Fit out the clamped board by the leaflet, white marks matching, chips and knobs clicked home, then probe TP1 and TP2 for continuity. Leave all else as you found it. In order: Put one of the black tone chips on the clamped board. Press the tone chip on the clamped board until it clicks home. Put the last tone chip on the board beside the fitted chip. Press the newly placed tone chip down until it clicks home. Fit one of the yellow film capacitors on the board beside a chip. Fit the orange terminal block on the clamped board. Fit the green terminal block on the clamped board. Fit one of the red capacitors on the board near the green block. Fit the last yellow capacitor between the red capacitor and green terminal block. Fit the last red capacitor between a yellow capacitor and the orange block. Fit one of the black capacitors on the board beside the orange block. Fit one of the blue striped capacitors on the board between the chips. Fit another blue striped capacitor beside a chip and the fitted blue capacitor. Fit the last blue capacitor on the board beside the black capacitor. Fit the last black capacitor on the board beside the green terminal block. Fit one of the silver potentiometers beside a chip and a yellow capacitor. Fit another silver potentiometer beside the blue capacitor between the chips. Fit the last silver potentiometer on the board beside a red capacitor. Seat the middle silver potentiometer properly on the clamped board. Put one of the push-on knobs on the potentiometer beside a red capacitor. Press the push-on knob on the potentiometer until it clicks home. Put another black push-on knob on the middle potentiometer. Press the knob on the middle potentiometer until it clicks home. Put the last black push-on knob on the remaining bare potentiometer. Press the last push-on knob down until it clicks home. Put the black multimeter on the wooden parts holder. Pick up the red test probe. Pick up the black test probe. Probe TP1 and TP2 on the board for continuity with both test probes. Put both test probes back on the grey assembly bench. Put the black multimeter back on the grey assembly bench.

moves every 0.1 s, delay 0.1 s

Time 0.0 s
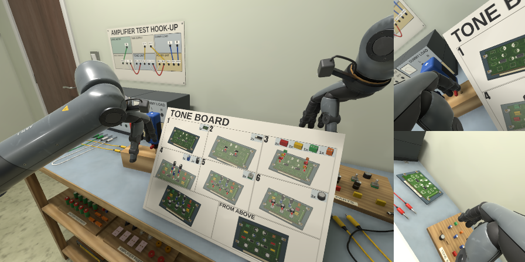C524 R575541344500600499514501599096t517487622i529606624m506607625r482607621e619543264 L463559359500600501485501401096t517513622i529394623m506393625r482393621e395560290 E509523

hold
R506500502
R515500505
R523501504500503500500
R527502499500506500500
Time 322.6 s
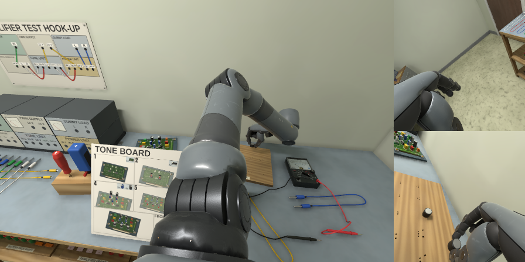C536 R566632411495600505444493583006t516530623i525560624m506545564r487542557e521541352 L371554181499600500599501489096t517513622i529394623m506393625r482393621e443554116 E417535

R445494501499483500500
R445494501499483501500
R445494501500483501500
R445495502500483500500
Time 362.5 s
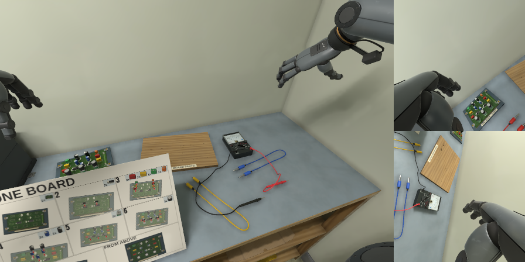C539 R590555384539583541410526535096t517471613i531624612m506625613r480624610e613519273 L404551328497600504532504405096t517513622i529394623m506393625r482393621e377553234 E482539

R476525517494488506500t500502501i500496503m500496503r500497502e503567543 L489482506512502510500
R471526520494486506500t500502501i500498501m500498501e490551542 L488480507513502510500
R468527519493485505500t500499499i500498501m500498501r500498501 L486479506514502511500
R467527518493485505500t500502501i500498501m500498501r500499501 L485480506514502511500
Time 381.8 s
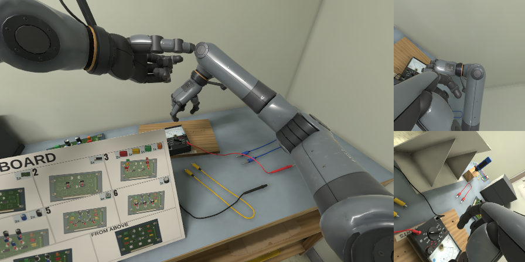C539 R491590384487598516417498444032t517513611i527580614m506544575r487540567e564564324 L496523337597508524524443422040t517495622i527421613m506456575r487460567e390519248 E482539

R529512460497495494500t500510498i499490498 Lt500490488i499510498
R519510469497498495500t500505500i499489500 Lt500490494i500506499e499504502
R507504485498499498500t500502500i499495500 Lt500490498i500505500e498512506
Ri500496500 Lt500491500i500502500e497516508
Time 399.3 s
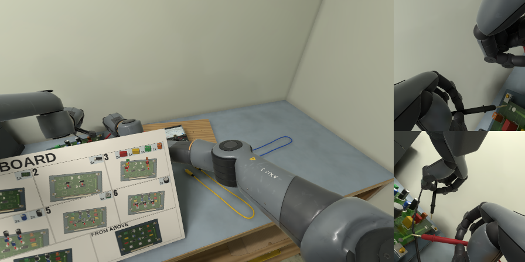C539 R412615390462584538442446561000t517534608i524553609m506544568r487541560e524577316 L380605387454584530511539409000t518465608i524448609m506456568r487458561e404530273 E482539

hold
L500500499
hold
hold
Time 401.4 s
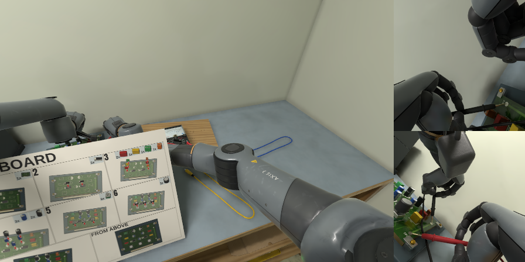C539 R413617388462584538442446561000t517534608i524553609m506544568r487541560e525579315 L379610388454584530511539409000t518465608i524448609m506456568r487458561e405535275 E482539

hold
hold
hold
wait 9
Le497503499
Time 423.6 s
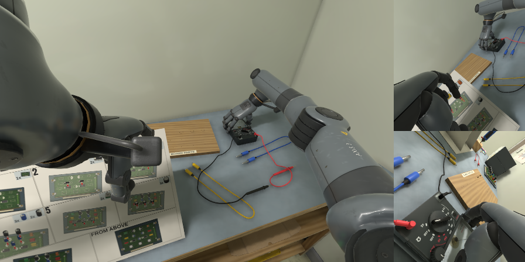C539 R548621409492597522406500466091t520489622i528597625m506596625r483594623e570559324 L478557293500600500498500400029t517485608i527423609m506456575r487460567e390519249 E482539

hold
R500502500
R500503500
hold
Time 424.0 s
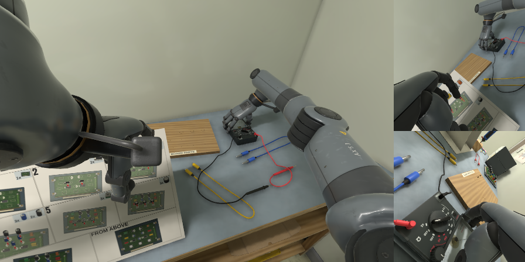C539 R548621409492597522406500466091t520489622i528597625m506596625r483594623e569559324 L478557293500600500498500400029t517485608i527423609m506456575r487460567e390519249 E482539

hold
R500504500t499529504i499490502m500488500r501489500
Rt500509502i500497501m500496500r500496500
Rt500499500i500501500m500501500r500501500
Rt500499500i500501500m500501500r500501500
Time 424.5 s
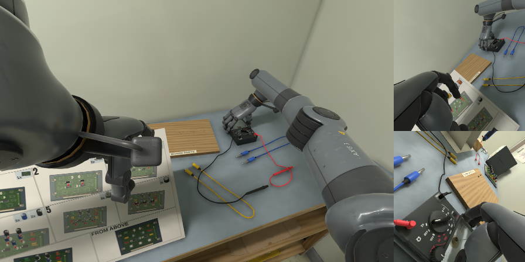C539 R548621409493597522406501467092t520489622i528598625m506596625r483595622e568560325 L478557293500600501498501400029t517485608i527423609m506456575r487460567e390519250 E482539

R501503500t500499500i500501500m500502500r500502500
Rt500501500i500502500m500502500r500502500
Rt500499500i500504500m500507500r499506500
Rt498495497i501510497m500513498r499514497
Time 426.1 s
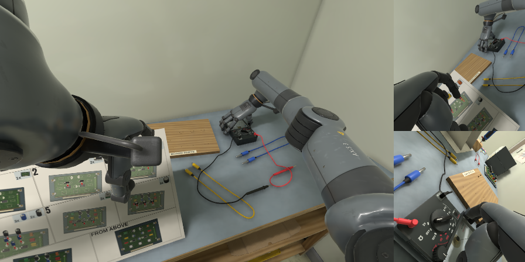C539 R548622409492597522406500467096t517479617i530613620m506615620r481615616e568560324 L478557293500600500498500400029t517485608i527423609m506456575r487460567e390519249 E482539

R500492500
R500488500e508493497
R500484499e509491499
R501477500e510489497
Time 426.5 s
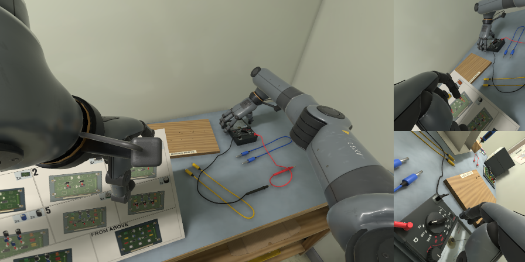C539 R548619409492597522406500467096t517479617i530613620m506615620r481615616e570559324 L478557293500600500498500400029t517485608i527423609m506456575r487460567e390519249 E482539

R500471500e510487497
R500468500
R500467500
R500467500500500500500
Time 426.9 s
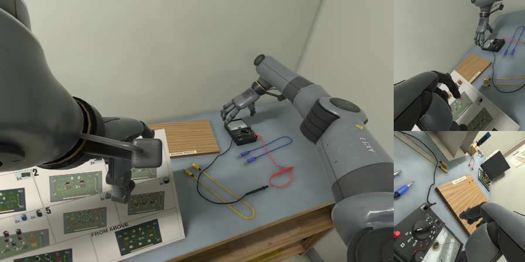C539 R548606409492597522406500466096t517479617i530613620m506615620r481615616e574553323 L478557293500600500498500400029t517485608i527423609m506456575r487460567e390519249 E482539

R500468500
R500473499
R500478499
R500488500
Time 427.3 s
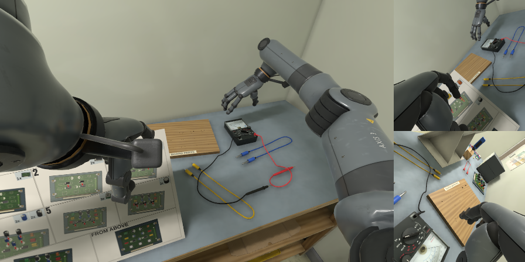C539 R548593409492597522406500466096t517479617i530613620m506615620r481615616e575548323 L478557293500600500498500400029t517485608i527423609m506456575r487460567e390519249 E482539

hold
hold
R500500500
hold
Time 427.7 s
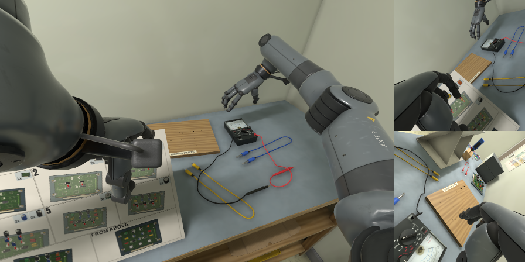C539 R548592409492597522406500466096t517479617i530613620m506615620r481615616e574547323 L478557293500600500498500400029t517485608i527423609m506456575r487460567e390519249 E482539

hold
hold
hold
hold
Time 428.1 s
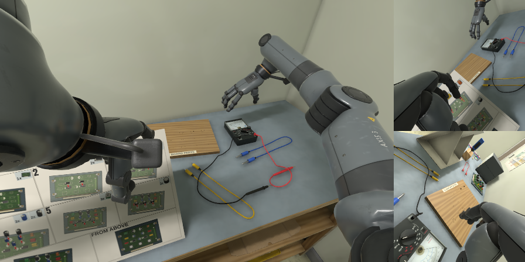C539 R548591409492597522406500466096t517479617i530613620m506615620r481615616e574547323 L478557293500600500498500400029t517485608i527423609m506456575r487460567e390519249 E482539

hold
hold
hold
hold
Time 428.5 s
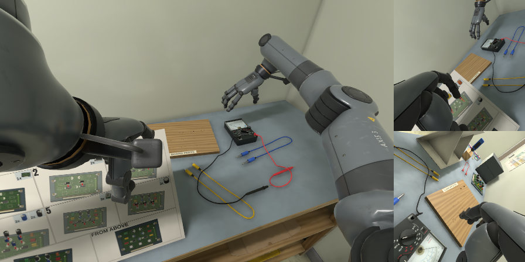C539 R548591409492597522406500466096t517479617i530613620m506615620r481615616e574547323 L478557293500600500498500400029t517485608i527423609m506456575r487460567e390519249 E482539

done
